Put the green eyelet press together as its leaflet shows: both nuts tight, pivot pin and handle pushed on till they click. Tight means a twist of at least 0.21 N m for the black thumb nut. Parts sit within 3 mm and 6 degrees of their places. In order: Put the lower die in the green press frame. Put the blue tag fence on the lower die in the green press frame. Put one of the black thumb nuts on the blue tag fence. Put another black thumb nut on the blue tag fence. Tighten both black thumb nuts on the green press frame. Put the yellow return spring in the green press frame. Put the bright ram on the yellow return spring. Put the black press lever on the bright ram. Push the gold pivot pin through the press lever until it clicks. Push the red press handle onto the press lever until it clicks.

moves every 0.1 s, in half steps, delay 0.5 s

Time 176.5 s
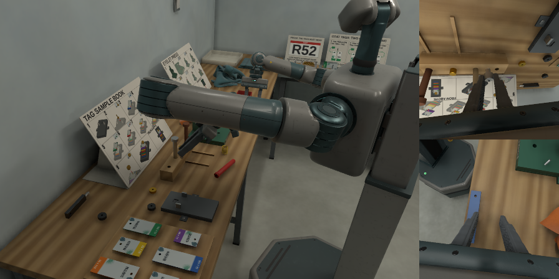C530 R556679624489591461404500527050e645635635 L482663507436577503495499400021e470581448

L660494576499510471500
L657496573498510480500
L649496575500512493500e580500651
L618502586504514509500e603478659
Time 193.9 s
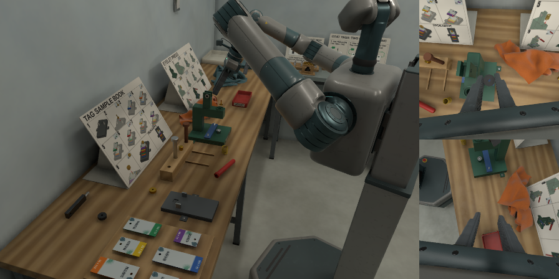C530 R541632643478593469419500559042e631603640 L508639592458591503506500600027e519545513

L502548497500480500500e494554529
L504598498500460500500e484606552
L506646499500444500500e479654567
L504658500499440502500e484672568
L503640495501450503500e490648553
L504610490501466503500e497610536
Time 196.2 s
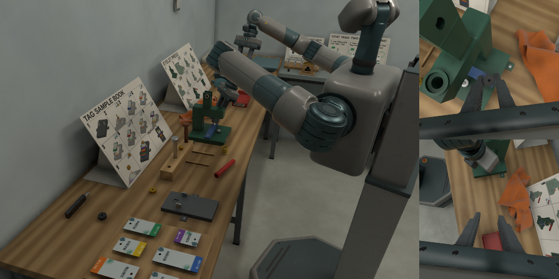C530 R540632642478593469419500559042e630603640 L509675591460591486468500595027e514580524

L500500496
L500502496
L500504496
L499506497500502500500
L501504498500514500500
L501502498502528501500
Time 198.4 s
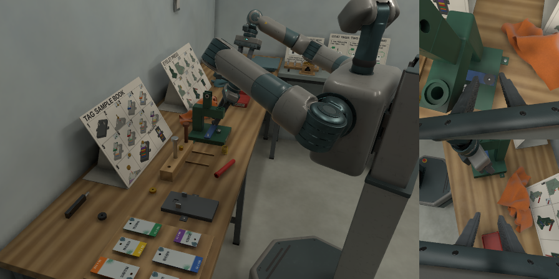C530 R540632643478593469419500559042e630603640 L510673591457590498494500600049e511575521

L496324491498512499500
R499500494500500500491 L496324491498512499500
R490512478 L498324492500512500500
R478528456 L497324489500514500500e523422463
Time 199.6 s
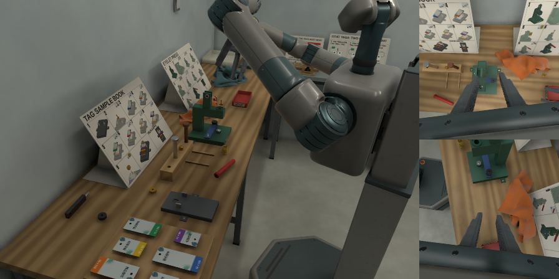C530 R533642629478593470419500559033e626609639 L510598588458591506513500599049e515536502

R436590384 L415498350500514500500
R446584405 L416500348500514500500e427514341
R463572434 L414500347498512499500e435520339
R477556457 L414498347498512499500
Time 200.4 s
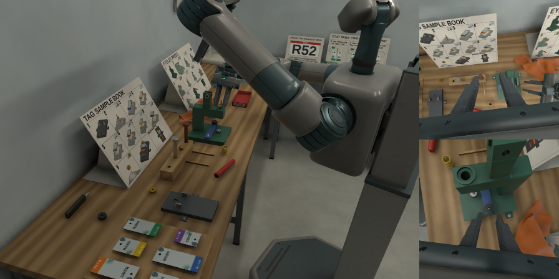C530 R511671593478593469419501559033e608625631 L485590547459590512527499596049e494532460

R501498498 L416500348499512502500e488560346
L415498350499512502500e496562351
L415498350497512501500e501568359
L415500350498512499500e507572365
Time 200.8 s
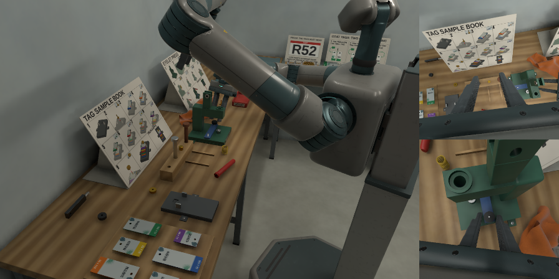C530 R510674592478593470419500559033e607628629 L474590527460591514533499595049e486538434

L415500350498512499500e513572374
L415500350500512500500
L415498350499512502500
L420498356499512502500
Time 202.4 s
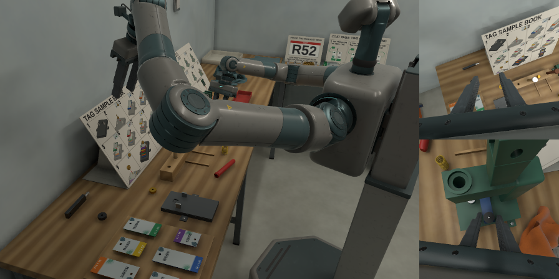C530 R510674591478593470419500559033e607628629 L439590468463591521548500587049e490566382

hold
hold
L477498457500504500500
L451498413500506500500e519528458
R503498499 L429500373500510500500
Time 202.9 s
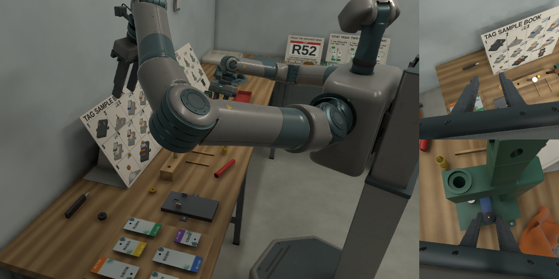C530 R510674592478593470419500559033e607628629 L439590469463591521549500587049e490566382

L423506362500512500500
L432530375500514500500
L445558399499512502500
L464598433499512502500
L479630461499512502500
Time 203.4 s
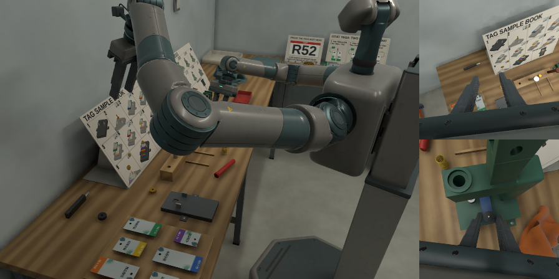C530 R510674592478593470419500559033e607628629 L434590460464591522551500586049e492569378

L491654480499512502500
L497664489499512502500
L500668493500512500500
L501670494500514500500
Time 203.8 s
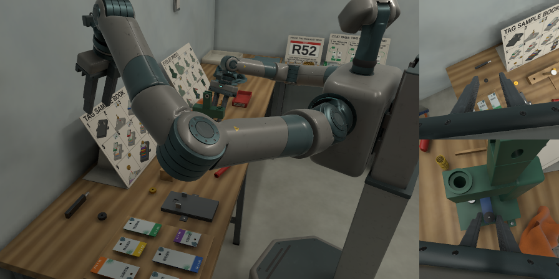C530 R510674592478593470419500559033e607628629 L424595444466591525557499582049e495578370

L501672494502514501500
L501672494502514501500
L501672494502514501500
L500668496502512501500
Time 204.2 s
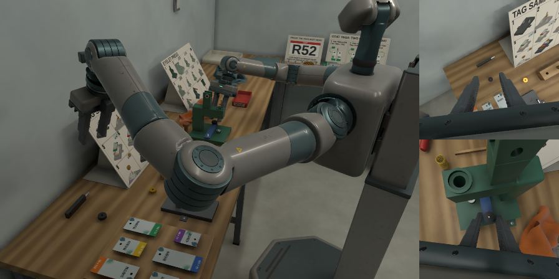C530 R510674592478593470419500559033e607628629 L422618440467591526562500579049e499589364

L498662499500512500500
L495646504
Re497502498 L493618507e478498519
L492584509
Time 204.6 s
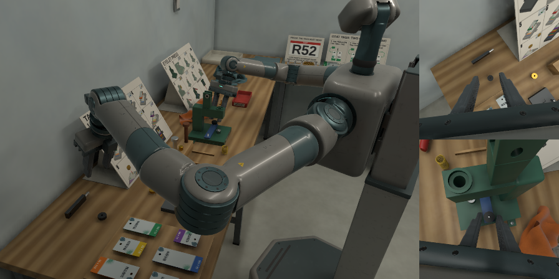C530 R510674592478593470419500559033e607628629 L422644439469591528567500574049e502596360

L494548506501502503500
L498522503
hold
hold
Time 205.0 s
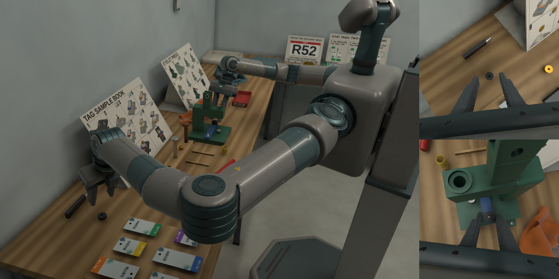C530 R510674592478593470419500559033e607628629 L421669439471591530572500570049e501598361

hold
hold
hold
hold
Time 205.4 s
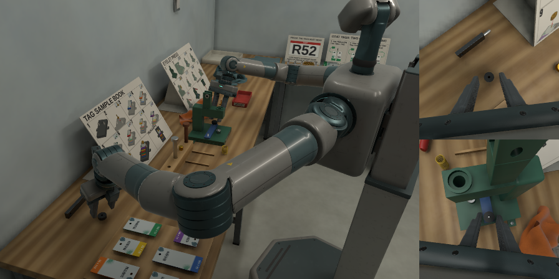C530 R510674592478593470419500559033e607628629 L420678440471591531572500569049e500598362

L502496501
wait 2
L499502502
L498510503
L495524504
L494532506
L494534506
L496530507
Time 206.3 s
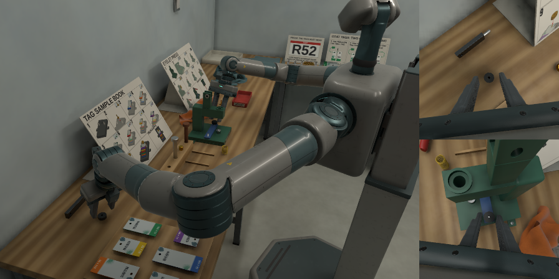C530 R510674592478593470419500559033e607628629 L419678440471591531572500569049e499598362

L497518505
L499508502500498500460
L500500500500498500460
L502498501500500500468
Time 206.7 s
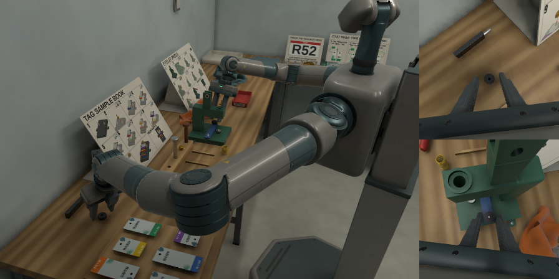C530 R510674592478593470419500559033e607628629 L418682441471591531572500569049e498598364

L502496501
L502494501
L503478502
L510460504
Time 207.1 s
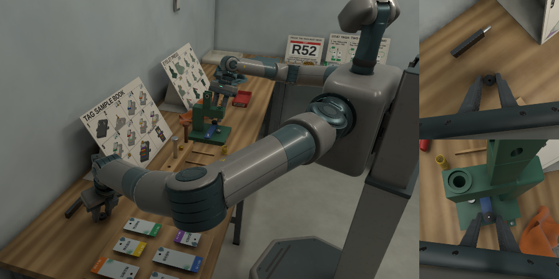C530 R510674592478593470419500559033e607628629 L418685442471591531572500569026e497598365

L537436521
L568420538500502500500
L599410557500504500500
L617406566
L627408572500506500500
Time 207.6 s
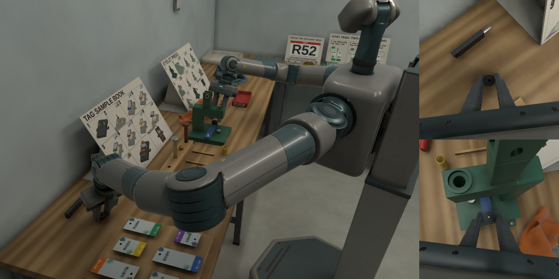C530 R510674592478593470419500559033e607628629 L418683442471591531572500569026e497598365

L630408574
L632410576501506498500
L632410576501506498500
L630414579499506497500
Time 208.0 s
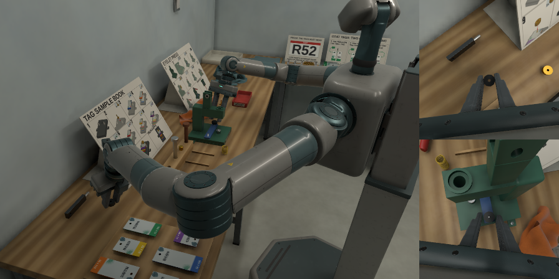C530 R510674592478593470419500559033e607628629 L429671449471590531573500568026e501598361

L627418584499506497500
L613432599499506497500e443446565
L598448615498506499500e426430593
L582468636500506500500e413422620
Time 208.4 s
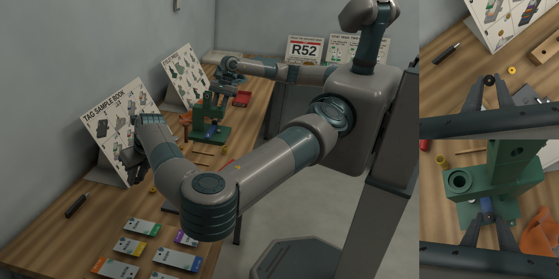C530 R510674592478593470419500559033e607628629 L448657460471590532575500567026e502597360

L569482650500506500500e409418646
L563492660501506498500
L561496663501506498500
L562498664501506498500
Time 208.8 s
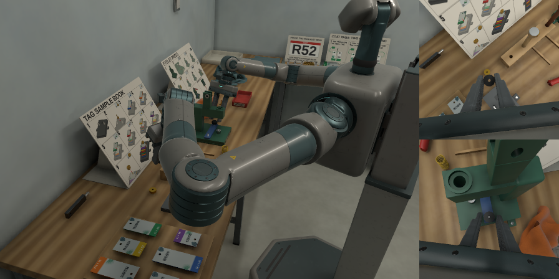C530 R510674592478593470419500559033e607628629 L466646474472590533576500564026e495590368

L565500663502506501500e442450690
L566510659502506501500e456460692
L565524656502506501500e466476691
L561544651502506501500e475498687
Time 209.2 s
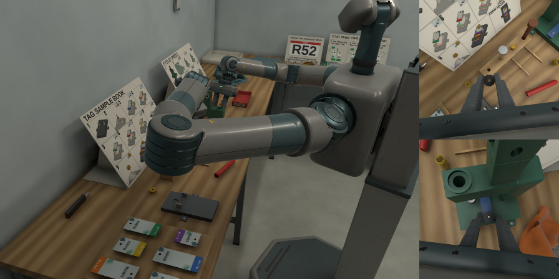C530 R510674592478593470419500559033e607628629 L475644497474591533578500562026e481578391

L559560648503506499500e484518684
L556572644503506499500e493534677
L557578642e501544673
L557580639502506501500e510554669
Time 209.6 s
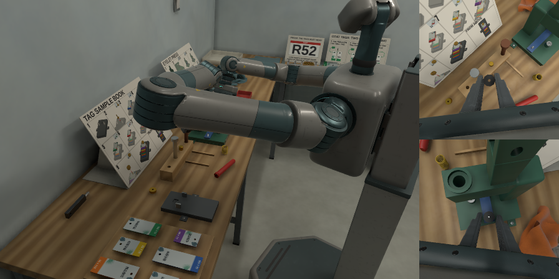C530 R510674592478593470419500559033e607628629 L484646521474591533580501560026e473571420

L554580636e518556660
L544572610502504501500e519556628
L532564581e517550593
L518550547
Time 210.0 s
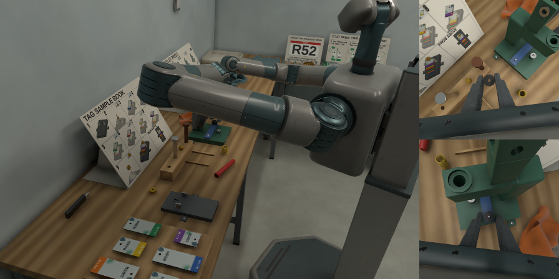C530 R510674592478593470419500559033e607628629 L493656544476591534582500558026e471574448

L510540525
hold
L502512504
hold
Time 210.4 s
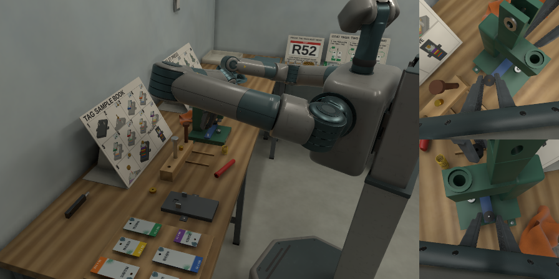C530 R510674592478593470419500559033e607628629 L500667562476591534583500556026e474581470

hold
hold
hold
hold
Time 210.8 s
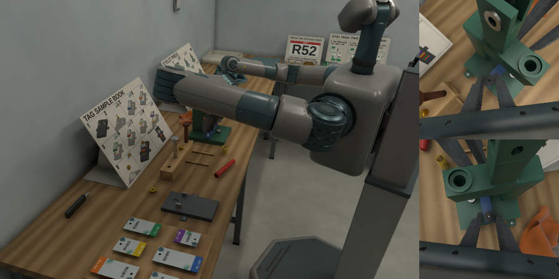C530 R510674592478593470419500559033e607628629 L502673566476591535583500556026e475585473

L499500497
L498500496
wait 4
L502504497500502500500
L504510498
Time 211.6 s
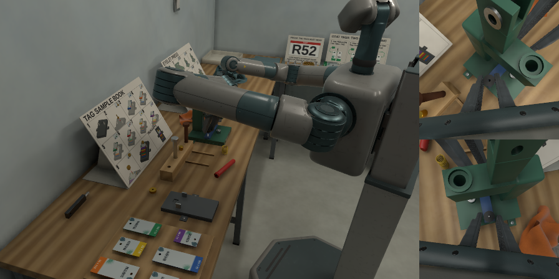C530 R510674592478593470419500559033e607628629 L501673565476591535583500556026e475586473

L504514498
L501514498
hold
hold
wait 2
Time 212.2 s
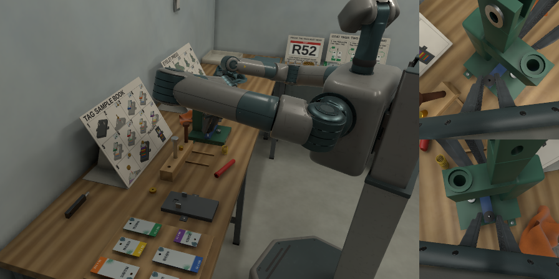C530 R510674592478593470419500559033e607628629 L501674565477591535583500556026e474587473

R500506496 L501502498
R499514494 L501504498
R496520491 L501506498
R496522491 L501506498500502500500
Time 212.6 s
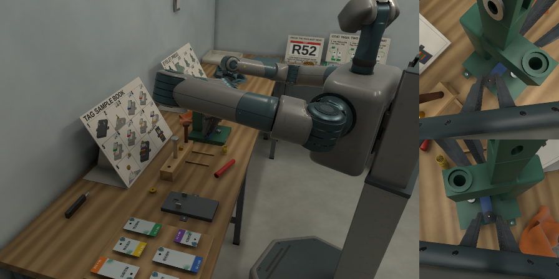C530 R510674592478593470419500559033e607628629 L501676565477591535583500555026e474588473

L501504498500514500500
L501500498500528500500
R500502496 L501500498500540500500e493494474
L501500498500546500500
L501500498500548500500
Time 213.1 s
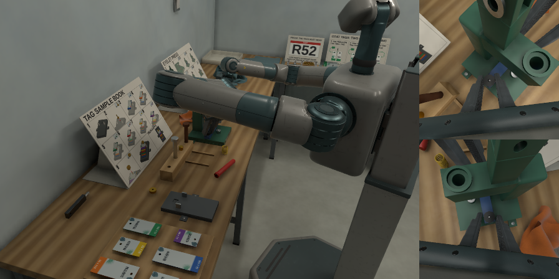C530 R510676591478593470419500559033e607629629 L501676565477591535583500555026e474588473

L502500497500550500500
L502500497500550500500
L502500497502548501500
L502500497502536501500e496496483
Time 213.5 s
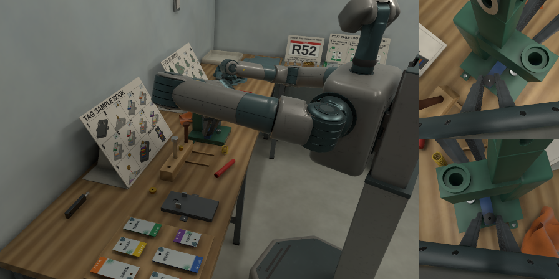C530 R510678591478593470419500559033e607630628 L501677566482591538590500543026e473588470

L502500497499520502514
L500500496499508502507
L501498498
hold
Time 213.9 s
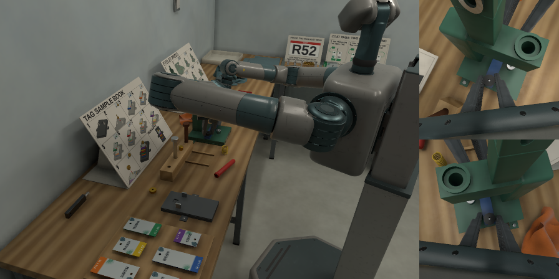C530 R510678591478593470419500559033e607630628 L502677566493591542598499518026e472587465

hold
L501502498494500499500
R502498501 L501504498489500498500
R512498515 L500504514
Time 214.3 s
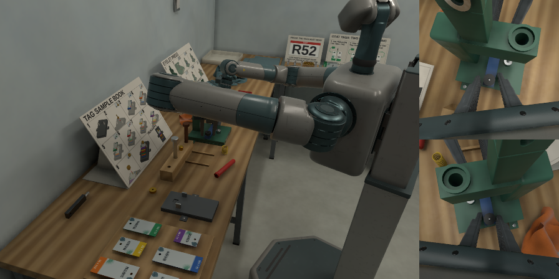C530 R510678591478593470419500559033e607630628 L502677565497591542600500507033e472586464

R521498530 L497502531493500500500
R517498537 L489500536
R504498531 L484498525
R487498501 L488498493
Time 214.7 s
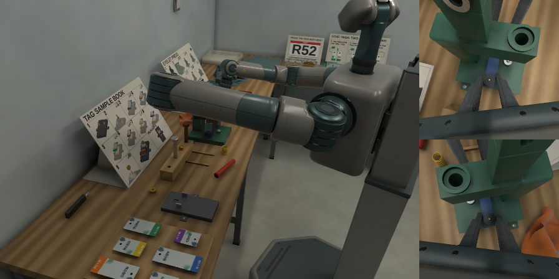C530 R510678591478593470419500559033e607630628 L502677565498592540600500506033e472586465

R474498470 L497498460
R462498448 L498498435
R453498440 L498498423e484496438
R472498443 L510498438e490494459
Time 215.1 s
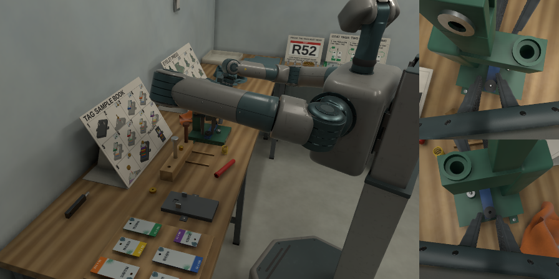C530 R512678595478593470419500559033e609629630 L501678570498593537600500506034e473586470

R502498456 L526498467e500494493
R524496489 L525498506e507494523
R540498523 L515498540
R546498548 L507498564
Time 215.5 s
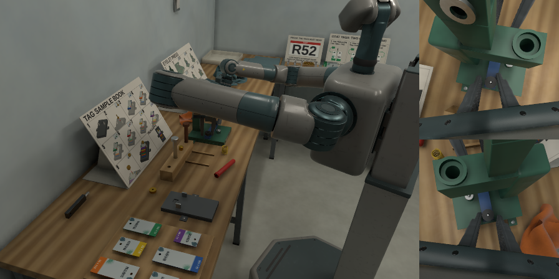C530 R508678591479593470419500559035e604629627 L501678564498593538600500506035e472586464

R551498553 L501498569
R530498550 L488498554
R503498540 L474498526
R479498508 L479496489
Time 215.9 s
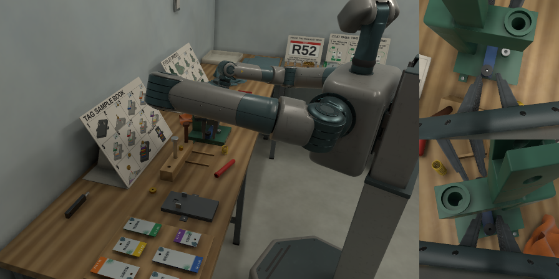C530 R508678587478593470419499559035e604630627 L503678561498593537600500507034e472585464

R464498475 L485498455
R455498448 L495498433
R454498441 L497498425e484496438
R473496445 L512498439e490494459
